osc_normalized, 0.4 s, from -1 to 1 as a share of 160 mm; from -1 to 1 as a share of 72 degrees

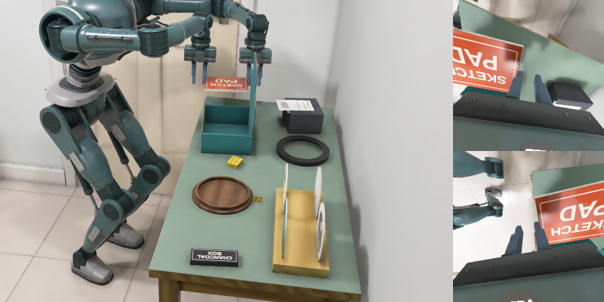R 378 75 101, 4 -12 -99, 91 42 -2, 24. L 558 158 102, 8 -12 -99, 90 43 2, 24. Base. Camera 1134 -1513 858, -32 80 -51, 92 40 5

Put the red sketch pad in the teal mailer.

[-0.281, -0.092, 0.298, 0.000, -0.002, 0.165, 0.53, -0.413, 0.120, 0.299, 0.002, 0.002, 0.168, 0.54, 0.000, 0.000, 0.000]
